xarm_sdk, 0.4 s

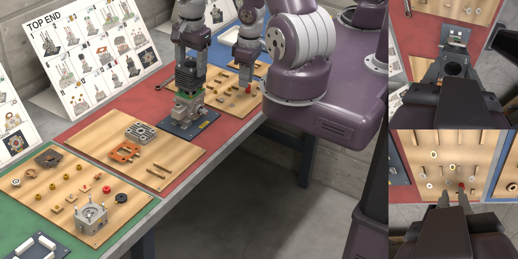R 378 -203 925, 0 0 -100, 17 -99 0, 25. L 442 -3 1039, 0 -1 -100, -100 0 0, 58. Base. Camera -291 1036 1771, 46 -66 -59, -82 -58 2
right.set_servo_cartesian([378.3, -203.0, 925.0, -179.9, 0.0, 9.7])
right.set_gripper_position(226)
left.set_servo_cartesian([441.6, -3.2, 1039.4, -179.9, -0.4, -90.0])
left.set_gripper_position(524)
base.move(0.0, 0.0, 0.0)

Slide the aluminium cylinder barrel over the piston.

right.set_servo_cartesian([378.4, -203.3, 924.7, -179.9, 0.0, 9.7])
left.set_servo_cartesian([441.8, -4.0, 1014.9, -180.0, -0.4, -90.0])
left.set_gripper_position(650)
base.move(-0.1, 0.1, 0.0)
